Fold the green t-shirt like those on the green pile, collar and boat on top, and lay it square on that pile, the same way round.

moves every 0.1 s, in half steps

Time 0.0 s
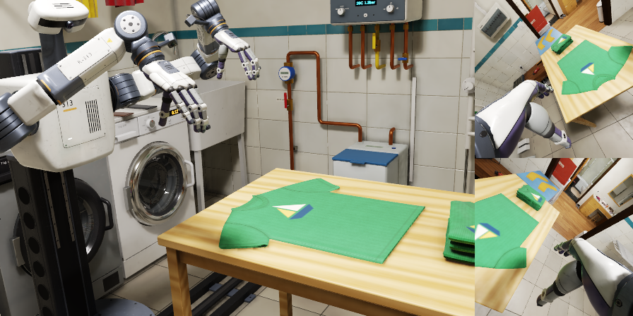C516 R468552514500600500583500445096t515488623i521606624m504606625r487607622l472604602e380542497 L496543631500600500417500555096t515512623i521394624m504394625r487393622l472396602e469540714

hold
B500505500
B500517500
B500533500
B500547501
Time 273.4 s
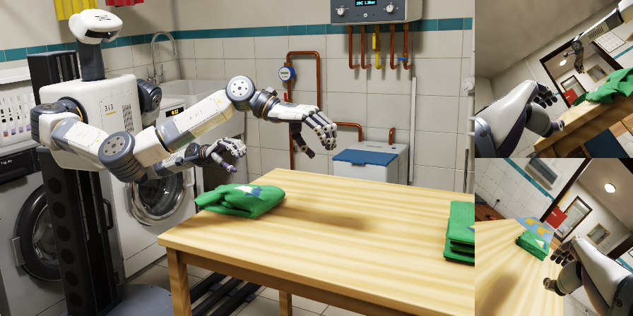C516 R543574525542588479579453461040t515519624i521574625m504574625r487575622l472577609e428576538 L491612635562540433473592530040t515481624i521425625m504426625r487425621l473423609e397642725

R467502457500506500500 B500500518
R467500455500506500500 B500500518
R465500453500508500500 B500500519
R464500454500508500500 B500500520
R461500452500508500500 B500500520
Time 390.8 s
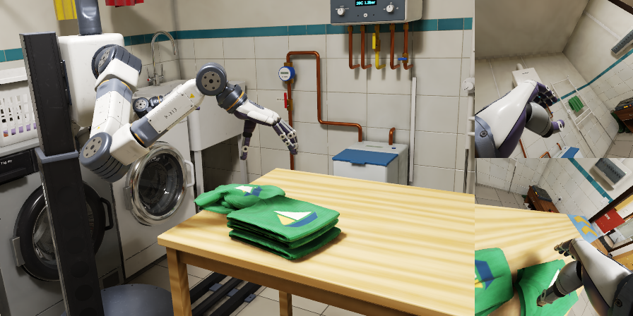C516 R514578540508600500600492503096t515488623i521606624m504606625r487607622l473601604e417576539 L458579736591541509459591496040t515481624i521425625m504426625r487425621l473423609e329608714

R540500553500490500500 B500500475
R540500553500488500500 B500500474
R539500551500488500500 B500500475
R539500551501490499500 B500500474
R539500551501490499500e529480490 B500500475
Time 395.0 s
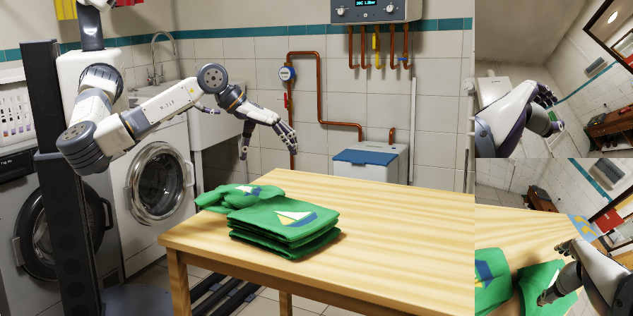C516 R514578540508600500600492502096t515488623i521606624m504606625r487607622l473601604e412564519 L478579709590541483460591508040t515481624i521425625m504426625r487425621l473423609e357624713

R501500504500498500500
R504498510500496500500
R506496519500492500500e511498501
R509496527500490500500e515500502
R511496536500486500500e517494501
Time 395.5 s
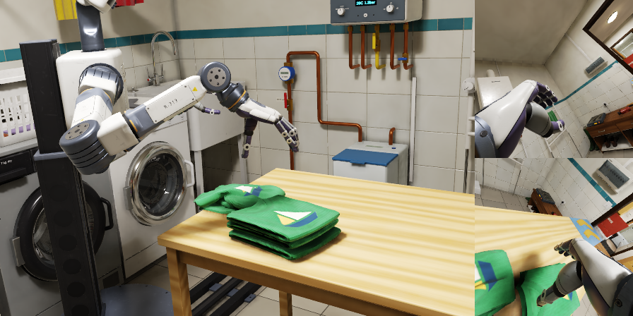C516 R515578544508600501599492508096t515488623i521606624m504606625r487607622l473601604e414563519 L478579709590541483460591508040t515481624i521425625m504426625r487425621l473423609e357624713

R511494542497484500500e518484499
R511492547497482500500e521482500
R512490551497480500500e525484501
R510490553497476500500e527484503
R508490553494476500500e525476501
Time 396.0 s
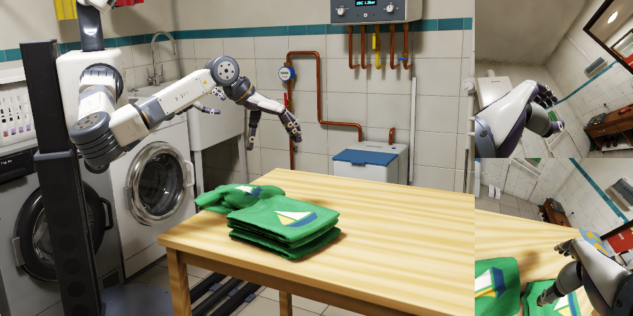C516 R518576556508600499596492526096t515488623i521606624m504606625r487607622l473601604e419559519 L478578709590541483460591508040t515481624i521425625m504426625r487425621l473423609e357624713

R503488551494476500500e521468500
R499488550493476501500e523470501
R497486544493476501500e516468499
R493488536494478503500e513462499
R489490529494480503500e506458497
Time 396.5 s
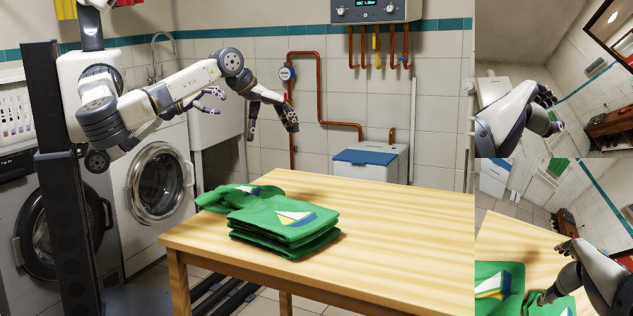C516 R517573566508600495590495543096t515488623i521606624m504606625r487607622l473601604e424550519 L478579709590541483460591508040t515481624i521425625m504426625r487425621l473423609e357624713

R488492522494482503500e503464497
R484492515493482504500e496462496
R481494506493484504500e489460497 Le499498501
R477498499496488504500
R475498490497490503500
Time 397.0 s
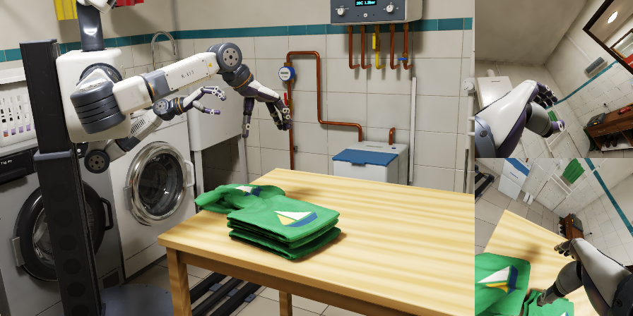C516 R513571569506599490583501556096t515488623i521606624m504606625r487607622l473601604e423541518 L478579709590541483460591508040t515481624i521425625m504426625r487425621l473423609e357624713

R472498485498492504500e471466492
R473504482498494504500e472478493
R471504480501496504500e468484494
R473506479504498504500e468488494
R474508480504500504500e465490494
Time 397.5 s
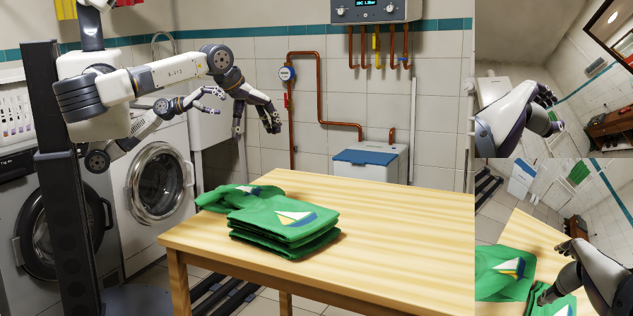C516 R506572564503600491580503560096t515488623i521606624m504606625r487607622l473601604e415535517 L478578709590541483460591508040t515481624i521425625m504426625r487425621l473423609e357624713

R475508482506500503500e465496494
R474510483506500503500e469502496
R478510485508500503500e469504496
R481510488508500503500e472506496
R483510491507502502500e476506498
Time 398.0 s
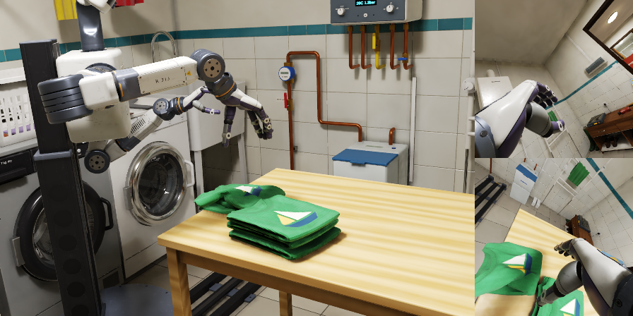C516 R500575561501600497580501560096t515488623i521606624m504606625r487607622l473601604e407535516 L478579709590541483460591508040t515481624i521425625m504426625r487425621l473423609e357624713

R485508492504502502500e479506498
R487506495504500502500e486502499
R492504497504500502500e492502500
R496504498e494502500
R499502499e500504500
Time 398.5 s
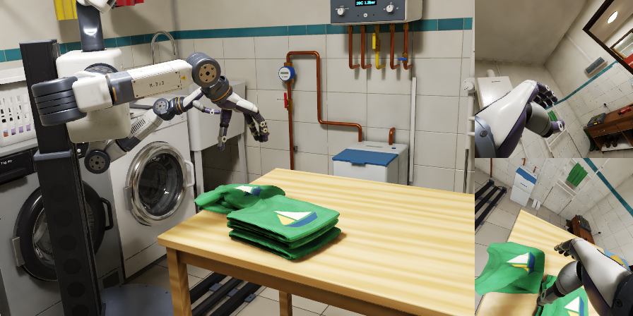C516 R497576560500600500581500559096t515488623i521606624m504606625r487607622l473601604e403536516 L478579709590541483460591508040t515481624i521425625m504426625r487425621l473423609e357624713

hold
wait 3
R501500501
R503500503500498500500 B500500498
R503500506 B500500497
R504500507500498500500 B500500495
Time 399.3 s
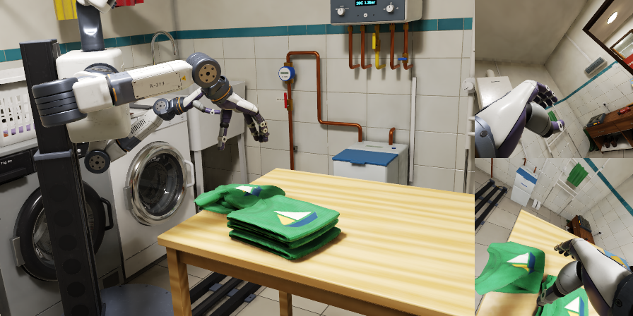C516 R497576560500600500580500559096t515488623i521606624m504606625r487607622l473601604e403537515 L478579709590541483460591508040t515481624i521425625m504426625r487425621l473423609e357624713

R507500510500498500500 B500500495
R509500513 B500500493
R511500515500496500500 B500500492
R512500516 B500500491
R513500518500496500500 B500500491
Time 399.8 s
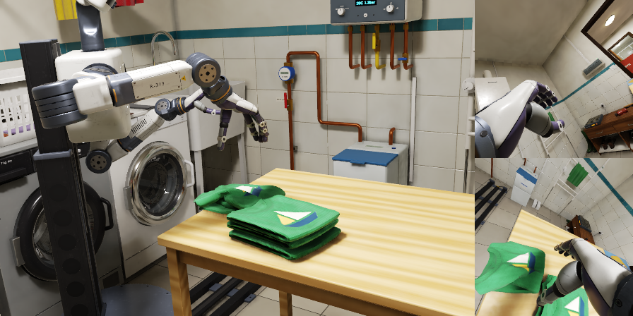C516 R497576560500600500580500559096t515488623i521606624m504606625r487607622l473601604e404537515 L480579706589541481460591509040t515481624i521425625m504426625r487425621l473423609e359624713

R515500519500496500500 B500500489
R516500521500494500500 B500500488
R517500522500494500500 B500500487
R517500525500494500500 B500500486
R520500528500494500500 B500500485
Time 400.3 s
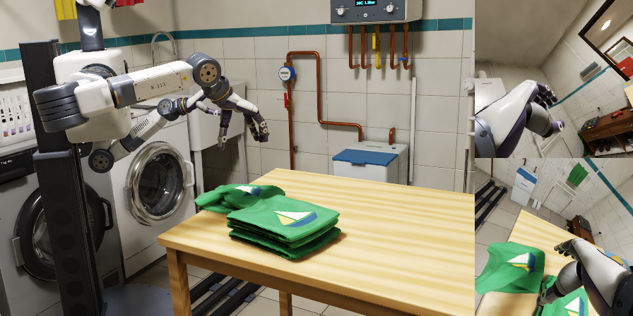C516 R497576560500600500580500560096t515488623i521606624m504606625r487607622l473601604e404539514 L482579701588541477460591511040t515481624i521425625m504426625r487425621l473423609e361624714

R521500529500494500500 B500500484
R523500531500494500500 B500500483
R523500534501492499500 B500500482
R523500534501492499500 B500500481
R524500535500492500500 B500500481
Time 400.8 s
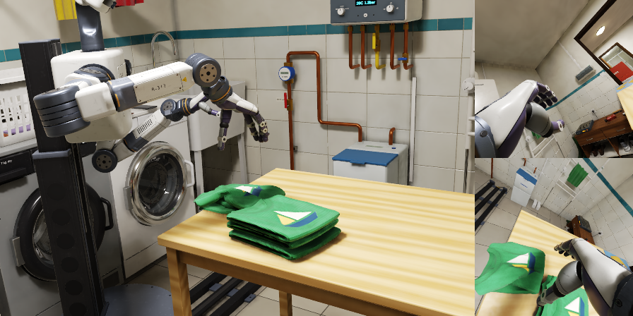C516 R497576560500600500580500560096t515488623i521606624m504606625r487607622l473601604e405541513 L485579694587541471461591513040t515481624i521425625m504426625r487425621l473423609e365624714

R525500537500492500500 B500500480
R527500538500492500500 B500500479
R528500537500492500500 B500500478
R529500541500490500500 B500500477
R531500542500490500500 B500500477
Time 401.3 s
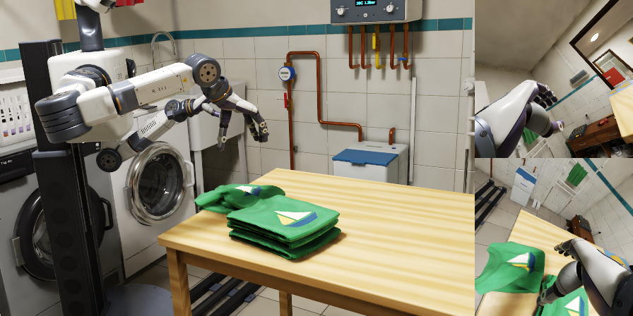C516 R497576560500600500581500559096t515488623i521606624m504606625r487607622l473601604e406544512 L488579686584541465462591516040t515481624i521425625m504426625r487425621l473423609e370624714

R531500542500490500500 B500500476
R531500542500490500500 B500500476
R531500545500490500500 B500500475
R531500545500490500500 B500500475
R532500544500490500500 B500500475
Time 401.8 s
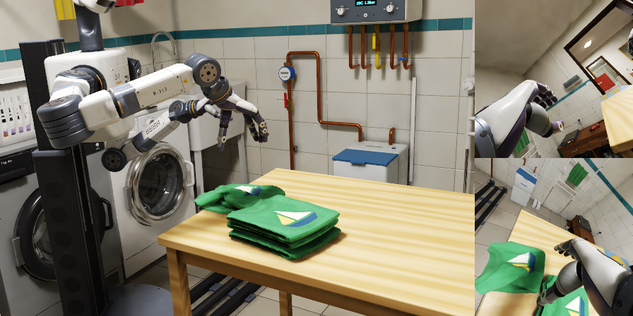C516 R497576560500600500580500559096t515488623i521606624m504606625r487607622l473601604e406547512 L490579675581541458464591519040t515481624i521425625m504426625r487425621l473423609e375624715

R533500545499490499500e549500515 B500500475
R535500547499490499500 B500500474
R533498548500490500500 B500500474
R532500547500490500500 B500500474
R533500548500488500500 B500500474
